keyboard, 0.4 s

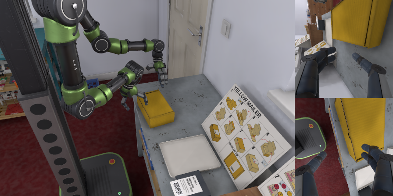R -82 856 991, 29 95 10, 94 -30 14, 88, tips 0 -53 146, 12 52 147, -12 52 147. L 73 847 1170, 19 57 -80, -14 82 56, 40, tips 0 29 146, 12 -28 147, -12 -28 146. Base. Camera 977, -2 63 77, 100 3 0

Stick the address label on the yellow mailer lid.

R> d38 r22 s91 i13 e1 l4 x35 thumb 0 14 0 index 0 -15 0 middle 0 -15 0 L> a20 r12 s12 i7 q4 j2
